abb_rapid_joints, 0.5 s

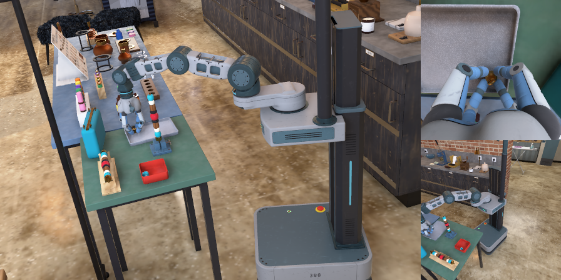R joints -6 21 71 39 0 70 8, 747 -124 23, 0 0 -100, 92 -40 0, 22, tips 0 -20 158, 21 0 158, 0 21 158, -20 0 158. Torso joints 565. Base. Camera 173 1872 1013, 10 -87 -47, -99 -5 -12
MoveAbsJ [-6.1,21.3,70.7,39.4,0.1,69.8,8.3], vmax, fine, tool0;
g_MoveTo 22.2;
Set_thumb [0.0,-19.8,157.8];
Set_index [21.2,0.0,158.1];
Set_middle [0.0,21.4,157.9];
Set_ring [-20.0,0.0,158.1];
Set_torso [564.6];
Set_base [0.0,0.0,0.0];

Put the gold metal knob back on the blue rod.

MoveAbsJ [-6.1,21.3,70.8,39.4,0.1,69.8,8.2], vmax, fine, tool0;
g_MoveTo 5.0;
Set_thumb [0.0,-7.8,152.3];
Set_index [6.6,0.0,150.0];
Set_middle [0.0,5.5,149.9];
Set_ring [-5.9,0.0,150.0];
Set_base [0.1,0.0,0.0];
